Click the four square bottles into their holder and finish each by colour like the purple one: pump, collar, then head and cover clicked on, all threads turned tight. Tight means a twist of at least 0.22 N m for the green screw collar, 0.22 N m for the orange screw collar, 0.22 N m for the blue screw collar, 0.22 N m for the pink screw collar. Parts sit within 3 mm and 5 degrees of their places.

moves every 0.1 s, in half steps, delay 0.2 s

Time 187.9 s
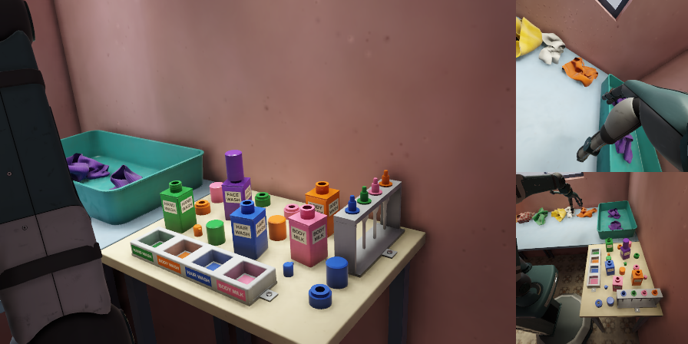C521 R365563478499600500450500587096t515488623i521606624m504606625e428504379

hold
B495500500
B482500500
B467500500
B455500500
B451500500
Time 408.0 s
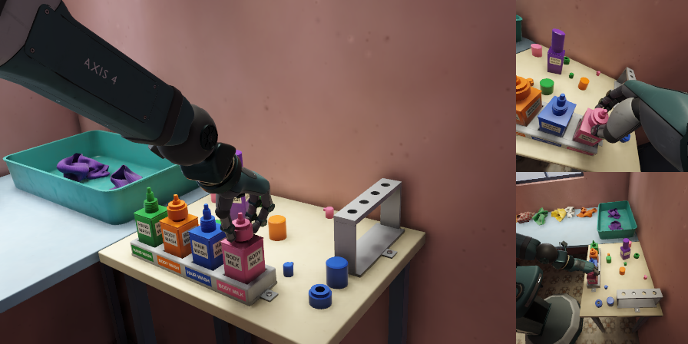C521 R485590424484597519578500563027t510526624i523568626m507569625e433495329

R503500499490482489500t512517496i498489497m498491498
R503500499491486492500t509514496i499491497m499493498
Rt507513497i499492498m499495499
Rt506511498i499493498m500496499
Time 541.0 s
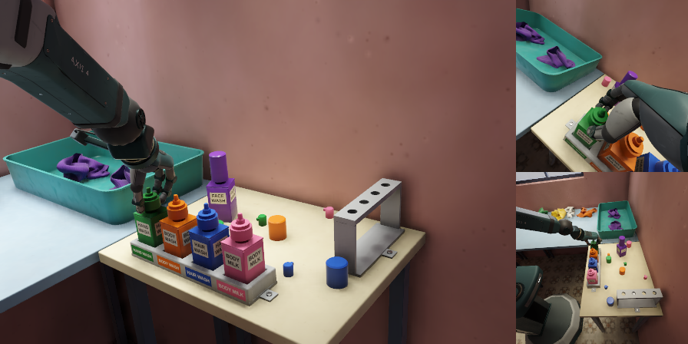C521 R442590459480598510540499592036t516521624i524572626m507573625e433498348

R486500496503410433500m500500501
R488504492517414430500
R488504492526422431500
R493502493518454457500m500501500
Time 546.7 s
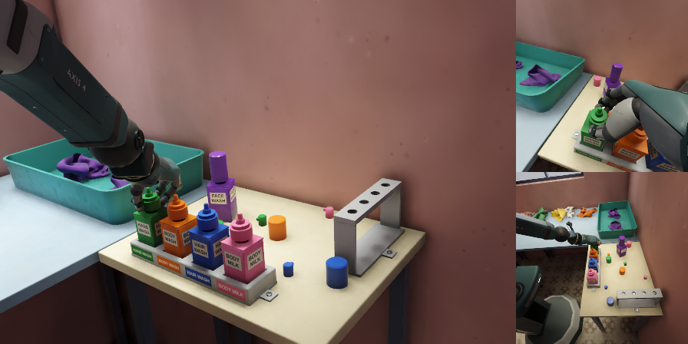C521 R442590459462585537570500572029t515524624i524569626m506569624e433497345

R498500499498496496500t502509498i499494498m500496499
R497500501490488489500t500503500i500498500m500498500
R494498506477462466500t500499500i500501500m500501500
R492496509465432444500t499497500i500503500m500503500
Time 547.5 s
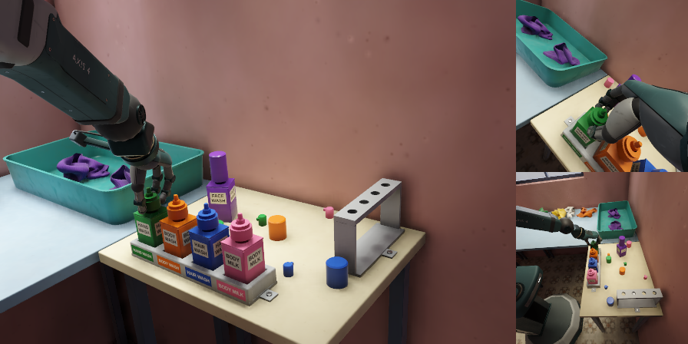C521 R442590459486599506532499595035t515521624i525572626m506572624e433499349

R488502492517412430500m500500501
R489504491525422433500
R493502493518454457500m500501500
R497500498507484485500
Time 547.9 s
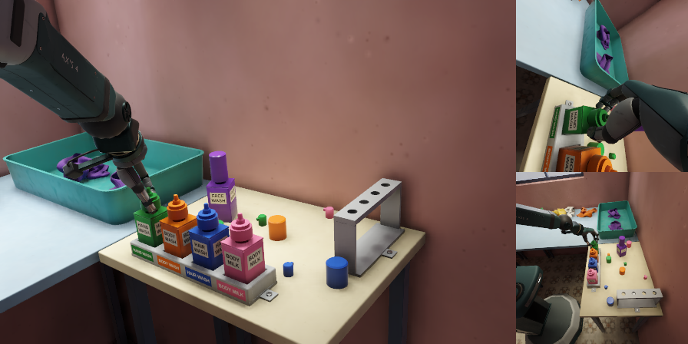C521 R441590459533593514464499593038t515520624i524574626m506573625e431498348

hold
hold
Rt500505500i500494500m500495500
R500500500499502502500
R502500501497506505500t500505500i500493500m500495500
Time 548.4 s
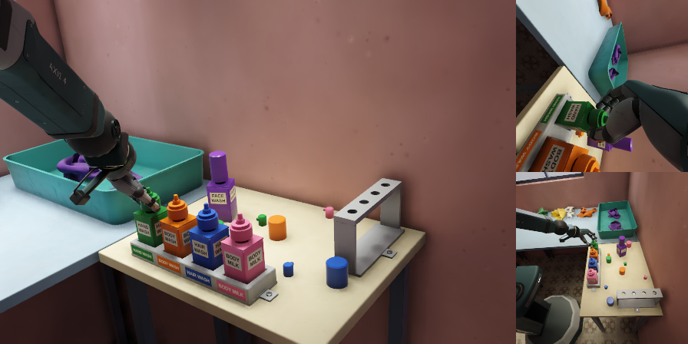C521 R440590459546584530446500584039t515520624i524574626m506574625e431497346

R502500501495510508500t500501500i500498500m500499500
R502498504491520518500t500505499i500497499m500498499
R504498505486532529500t501509498i499495498m500496498
R508498505483550544500t502510498
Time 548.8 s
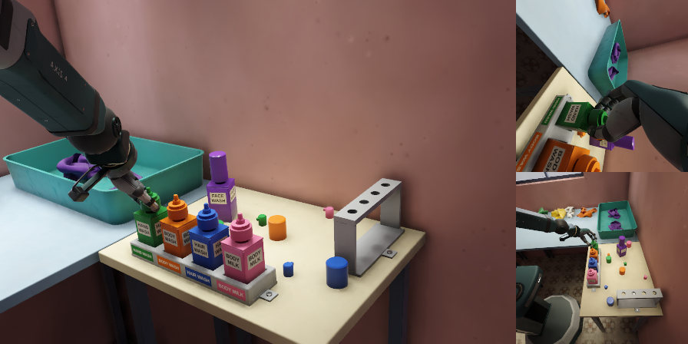C521 R440590459544586526449500586032t515523625i524569626m506570626e431498346

R510498507486568555500t502510498i499495499m500495499
R511498505493578559500
R512500500499580557500
R509502497509580556500
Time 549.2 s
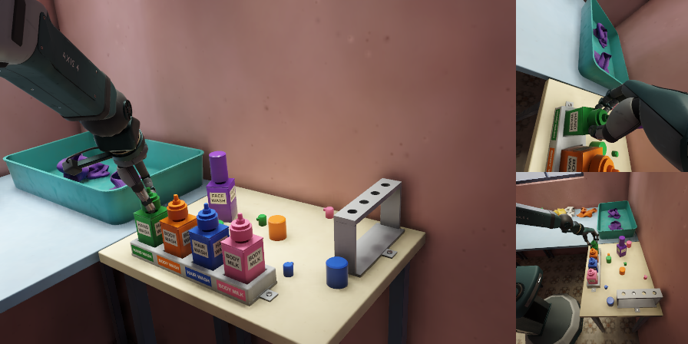C521 R441590459520598504483499599030t514524624i524569625m506570625e432499350

R509502494516574553500
R506502494512546534500
hold
hold
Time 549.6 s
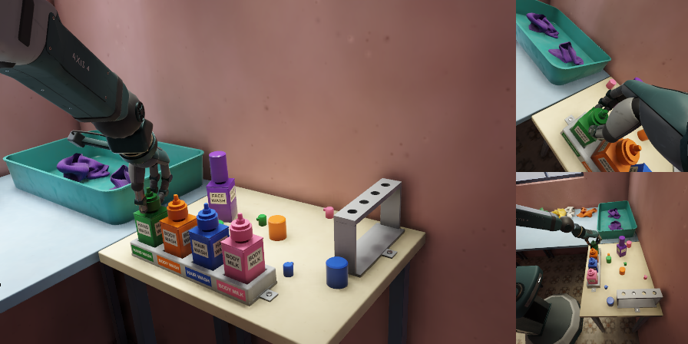C521 R441590459479597510541500591030t514524624i524569626m506570625e433498349

R500500500
Rt502507499m500496499
R500500500499496497500t501502500i500498500m500499500
R497500501497488491500t500499500i500501500m500501500
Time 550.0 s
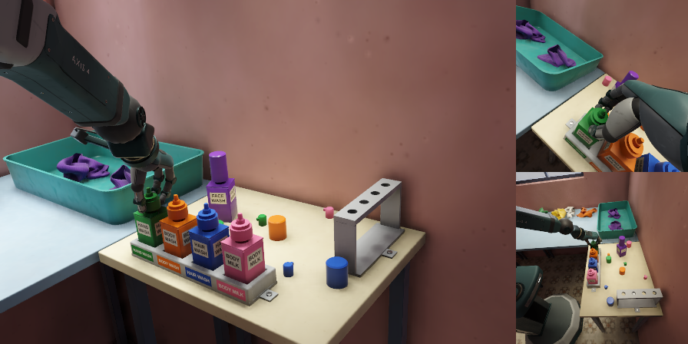C521 R441590459476596513547500588030t515524624i524569626m506570625e433498348

R493498503490460472500t499497500i500503500m500504500
R491498503485434453500t499497500i500504500m500504500
R489498502491422444500
R488500500499418442500i500503500m500501500
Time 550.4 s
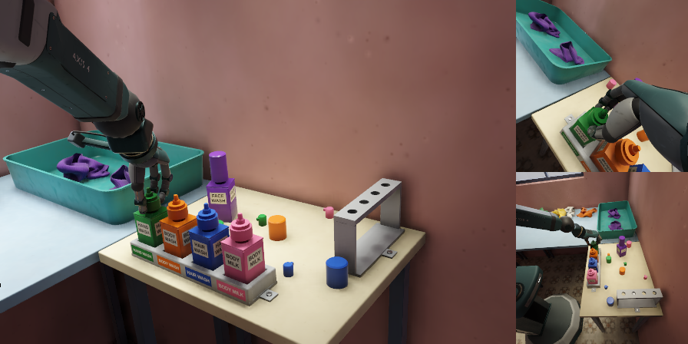C521 R441590459489599504527499596035t515522624i524571626m506572625e433499349

R489502495509420439500t500499500
R490504493515428443500t501499500
R493502496512456463500i500500499
hold
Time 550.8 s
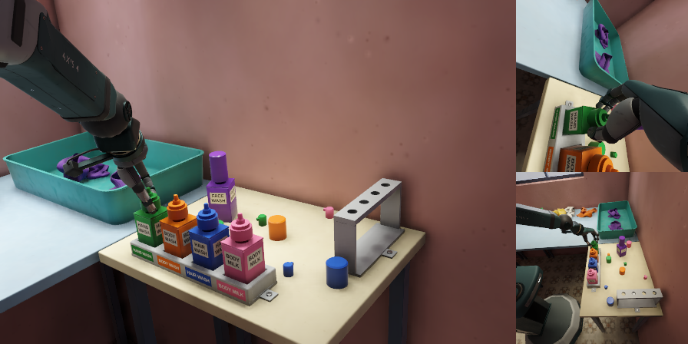C521 R441590459531594511468499595039t514520624i524574626m506574625e432499349

hold
hold
Rt500505500i500496500m500496500
hold
Rt500505500i499496500m500496500
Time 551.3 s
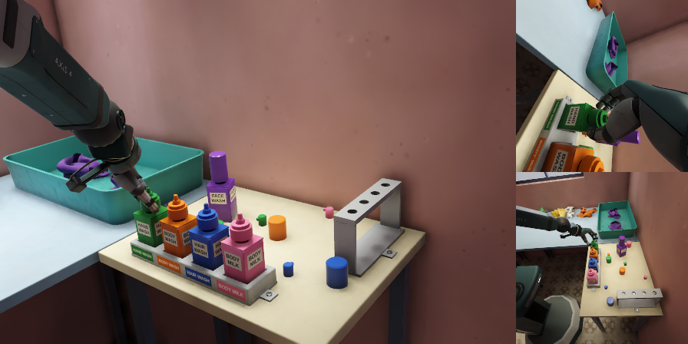C521 R441590459539590519456500590039t515520624i524574625m506574625e431498348

R500498500499502502500t500499500i500496500m500496500
R500498500498504503500i500501500m500499500
R500500500497506505500t500505499i500499500
R502500501495512511500t501510498i499498499m500498499
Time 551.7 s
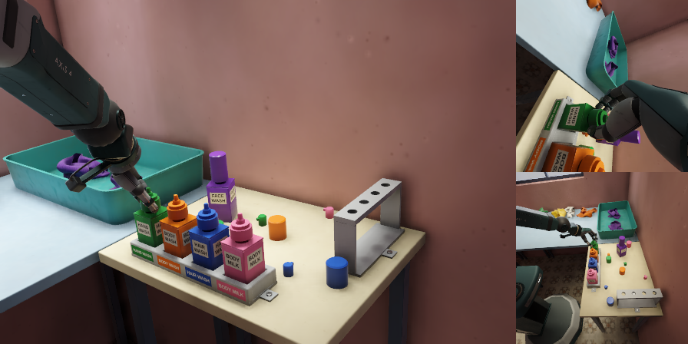C521 R441590459538590519456500590033t515522625i524570625m506570625e431498348

R503500502495518516500t501508499
R502498501495512511500m500497499
R500498500498504503500t501508499m500497499
Ri500497500m500496499
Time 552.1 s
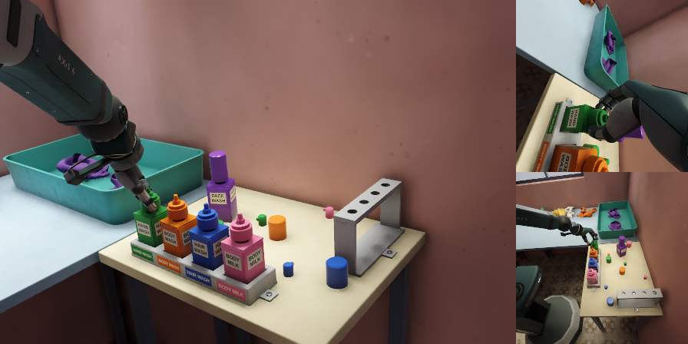C521 R441590459533594513464500593031t514523624i524570625m506570625e431498349

Rt502508498
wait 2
Rt503518495i499492498m500492497
R500500500500502500500t505532489i498485496m499485495
R502500501500506504500t506542482i497480494m499480492
R502498501497510508500
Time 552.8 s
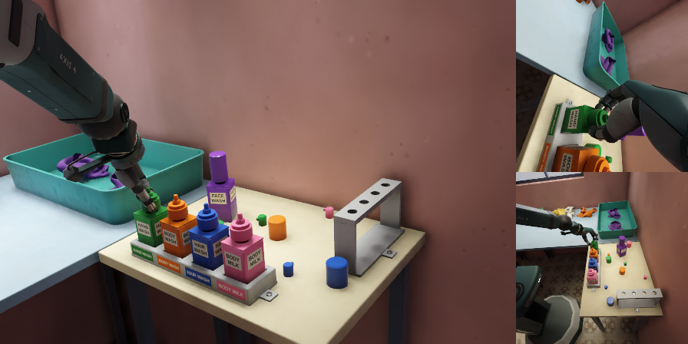C521 R441590459532594511466500594031t514524624i524570625m506570625e431498349

R503498502495520516500t506542481i497480493
R505498503495530523500m500480492
R505498503496538528500
R506498502497542531500
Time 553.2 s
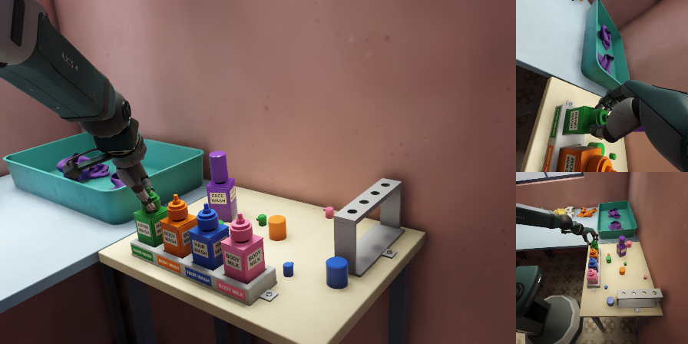C521 R441590459528596508472500596028t514525624i524568625m506569625e432499350

R506498502498544532500
R507498500501546532500
R507500500503542528500
R506500499505536525500t512541481
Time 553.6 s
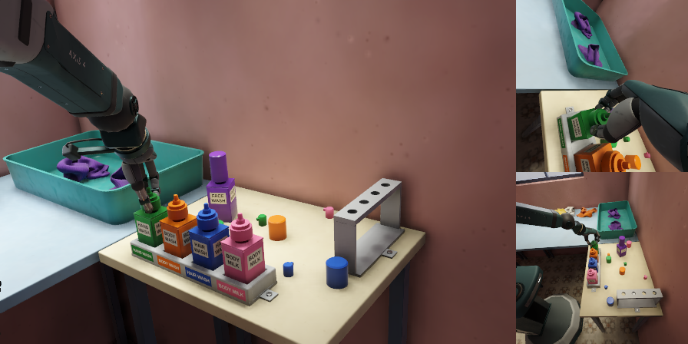C521 R441590459508600500500500600028t512525624i524568625m506569624e432499351

R506500499505526518500
R506500499502516511500t516541481m498478491
R504500498501508506500
R504500498501504503500t517542481
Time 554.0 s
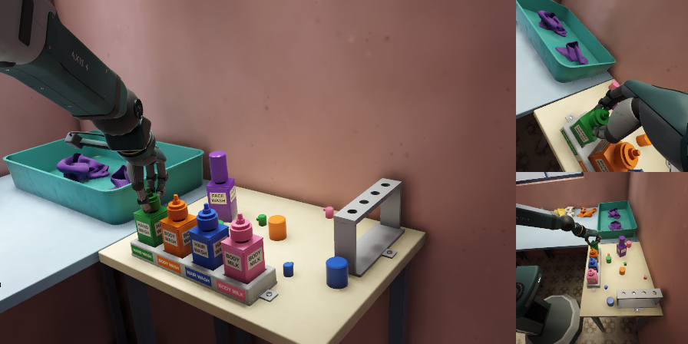C521 R441590459487599504529500596027t507526623i524567625m507570625e433499350

hold
hold
R503500499497492493500t514536485i498485495m498482494
R503500499496484488500t513529490i498488497m498485496
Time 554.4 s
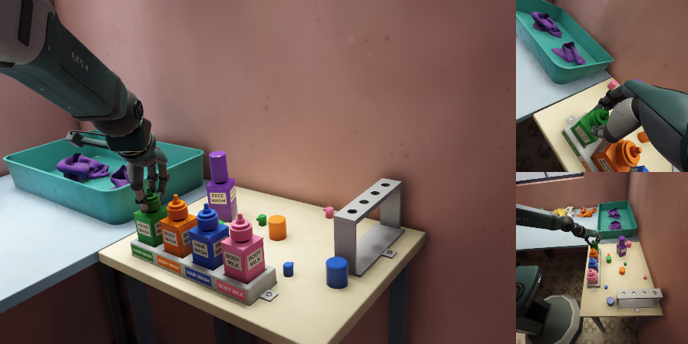C521 R441590459485599505533500595027t511526624i524567625m507570625e433499350

R503500499495480485500t512522494i498492498m499489497
R503500499497480486500t510517495i498494498m500492498
R502500501498488492500t507514496i499494498m500493498
Rt504512497i499495498m499494498
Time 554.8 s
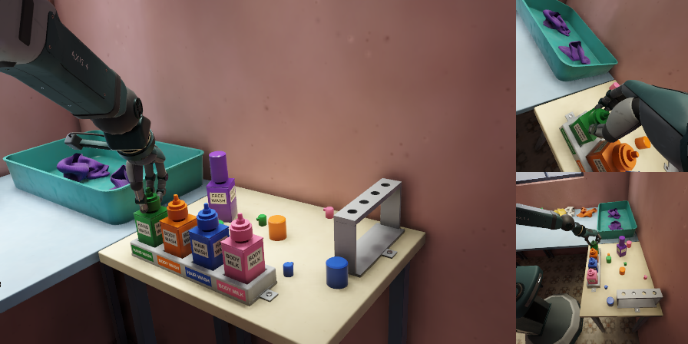C521 R441590459492600502522500597028t515526624i524568625m506570625e433499350

R503500499t503510498i499496499m499495499
Rt502509498
hold
Rt502508499m500495499
Rt501508499i500497499
R504500498t501507499m500496499
hold
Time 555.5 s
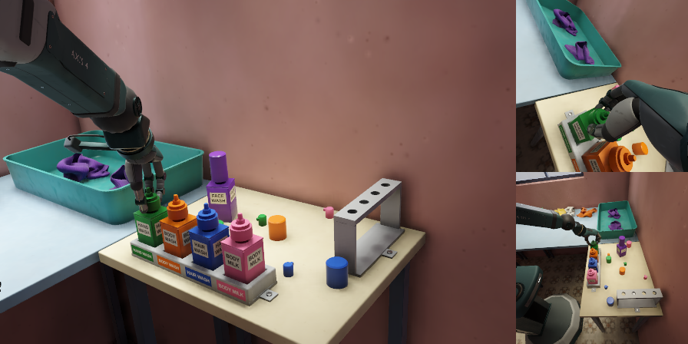C521 R441590459496600501517500599030t517524625i524569625m506570625e433499351

hold
Rt501505499i499498500m500497499
Rt500502500i500499500m500499500
R503500499t500499500i500501500m500501500
Rt500497500i500503500m500503500
Rt500495500i500505500m500504500
hold
Rt499497500i500501500
hold
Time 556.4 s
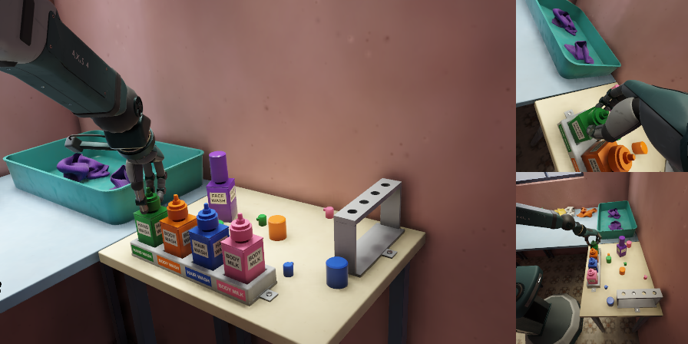C521 R441590459496600501517500599036t517522625i524573625m506573625e433499351

R500496500i499500500
R500482500t499500500
R500468500m501500500
R501466498
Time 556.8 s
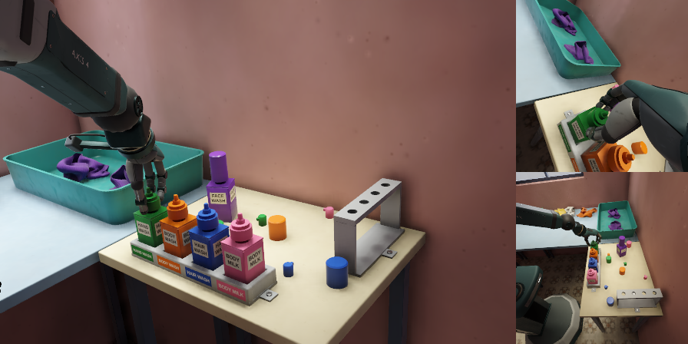C521 R441589459496600501517500599041t516519625i524574625m506575625e433499351

R500470500
R500484500
R500496500
hold
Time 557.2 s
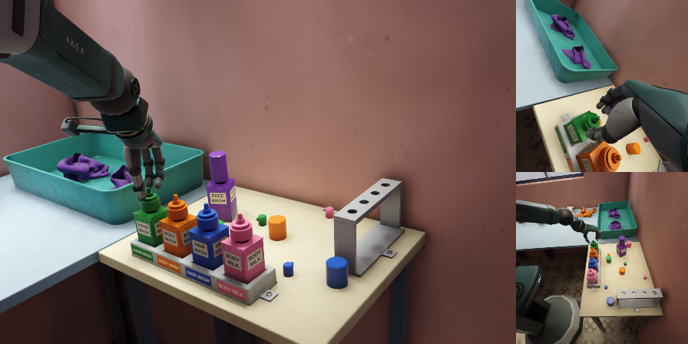C521 R441583459496600501517500599041t516519625i523574625m507575625e432498348

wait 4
R499500502
hold
hold
hold
R503472502499502502500t500504499i500499500m500499499
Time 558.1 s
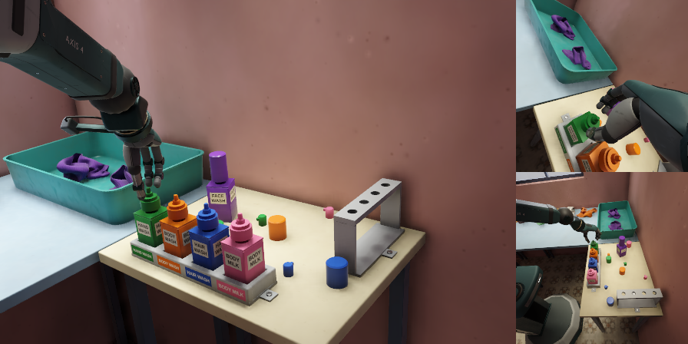C521 R441583459496600501517500599041t516519625i523574625m507575625e432498348

R510446507500506504500t500508499i500497500m500497499
R526454519501518510500t500502500i501500500m500499500
R542482532500528514500t500504500i500498500m500497500
R554522542500536519500t499500500i500499500m500500501
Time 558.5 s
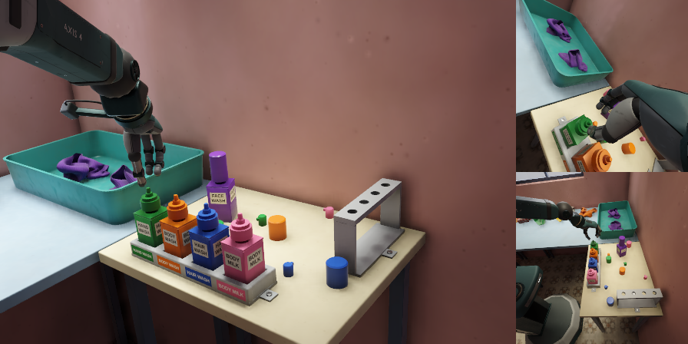C521 R443575460494600501521500598034t516524624i523573625m507573625e433498347

R557550544501538520500t500498500m500499500
R553570539501534517500
R543578530501528513500t500498500
R530580520501520510500
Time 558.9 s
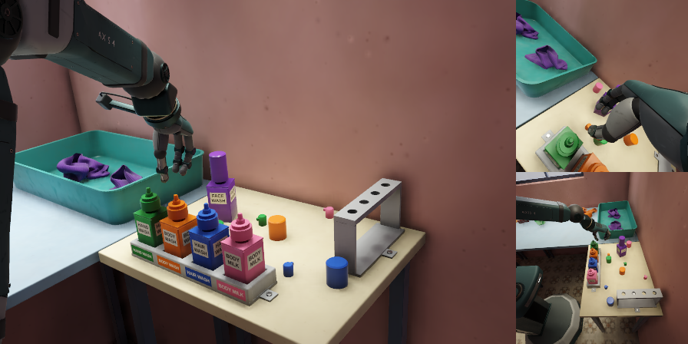C521 R453581470480598504545505589034t515523624i524572625m507572625e436501356

R520580513501512506500
R515576507502508504500
R509566504
R504544500
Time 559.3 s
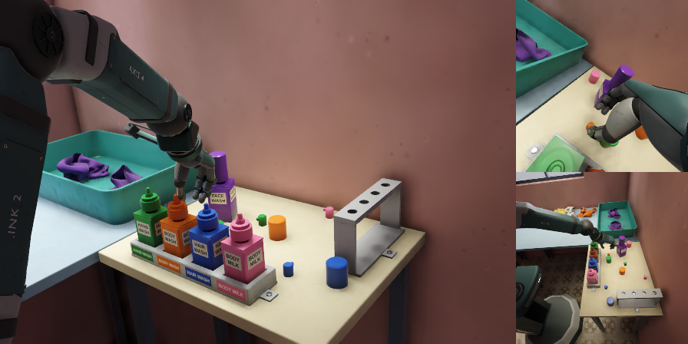C521 R458599474474596507556509582035t515522624i524572625m507572625e440507367

R503524499
R501510498
R501504498
R500502500
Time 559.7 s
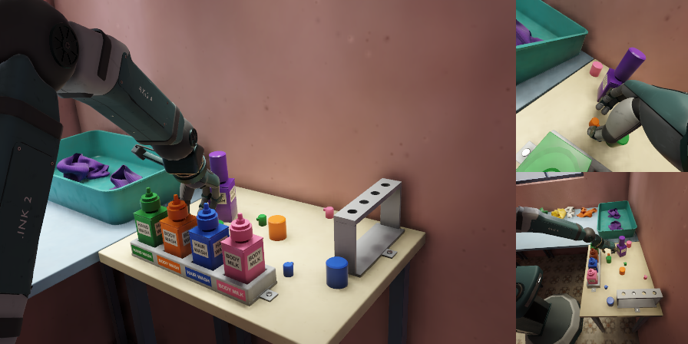C521 R459608474474596508557509581035t515522624i524572625m507572625e441510371

hold
hold
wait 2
R500516500t500504500i500496500m500496500
R502532501
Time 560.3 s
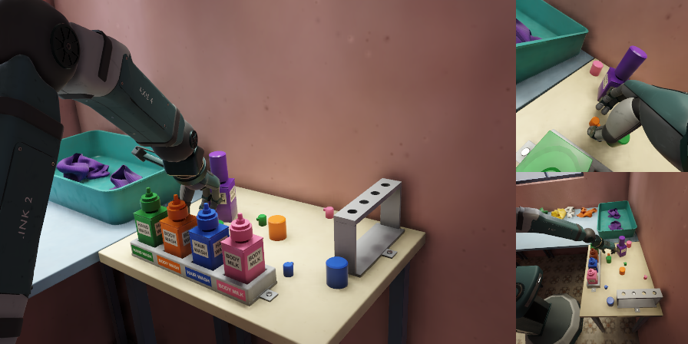C521 R459608474474596508557509582035t515522624i524572625m507572625e441510371

R502524501t500504500i500496500m500496500
R500508500t500504500i500496500m500496500
Ri500496500m500496500
Rt500504500i500496500m500496500
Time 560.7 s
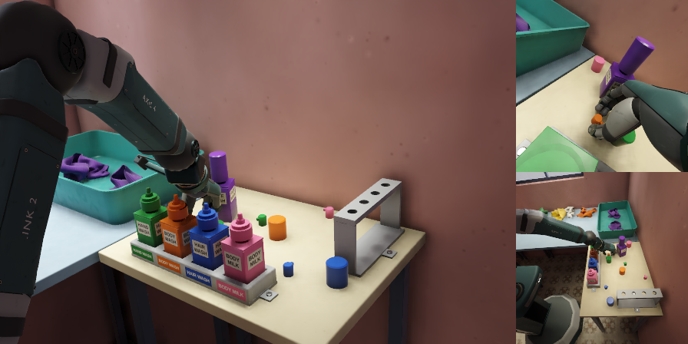C521 R459612475474596508557509582027t515526624i524568625m507568625e442511373

Rt500504500i500495500m500496500
Ri500495500m500496500
Rt500504500i500495500m500495500
Rt499504500i500495500m500495500
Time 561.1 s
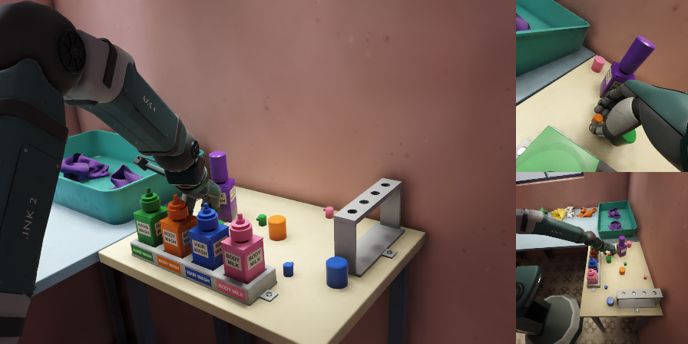C521 R459613474474596508557509582018t516530624i524563625m507563625e442511373

Rt499499500i500495500m500501500
Rt500504499i500498499m500498499
Rt501514496i499495498m499494497
R500496500t502519494i498494497m499492497
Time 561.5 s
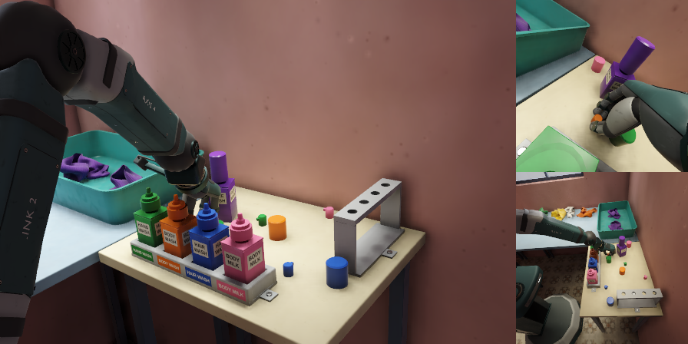C521 R459612474474596508557509582013t515531625i524558626m507560626e442511373

R501472498
R501444498i499492497m500491497
R499426494
R499418490t501515495
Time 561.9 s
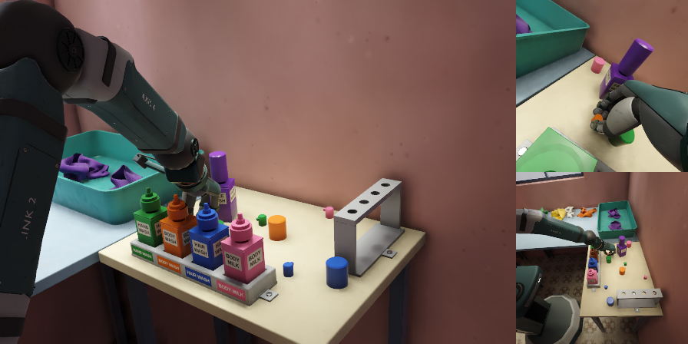C521 R459612474474596508557509582010t515534624i524558625m506560625e441510372

R499414483501498498500i498492497m499491496
R497414475501496498500
R494416461500496496500
R491424447500494496500
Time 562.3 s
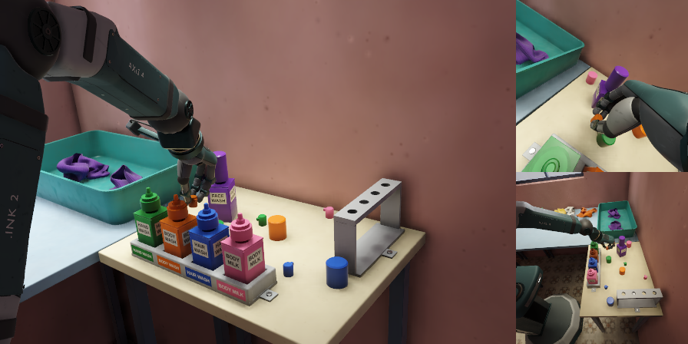C521 R459593472475596509557508582009t515534624i524557625m507560626e439505364

R491438430500492493500t502516494m500491495
R490456420501490491500t502519494i498491497m500489495
R489480424501490491500t502521492i498490496
R490498439500492493500t502522492i497489496m499488495
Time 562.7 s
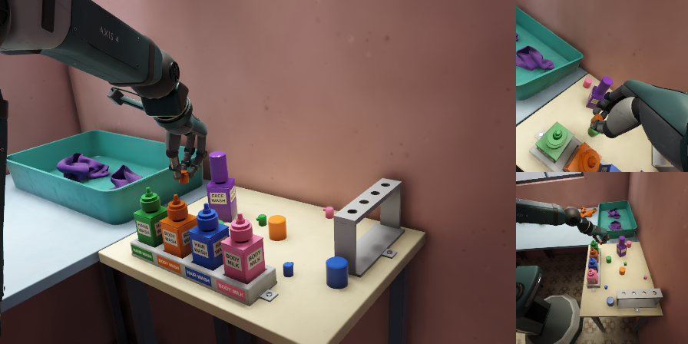C521 R458576461478597508554505584009t516534624i524557625m506559625e436498348

R494510465t502519493i498491496m498489495
R498512484498498499500t502516494i498492497m499490495
R501510498t501515495i499493497m499491496
R500506500
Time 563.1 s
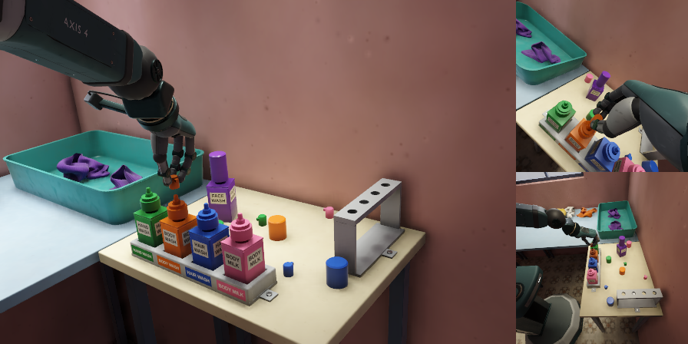C521 R456575448483598508549501587009t516534624i524557625m507559625e433496335

hold
hold
hold
hold
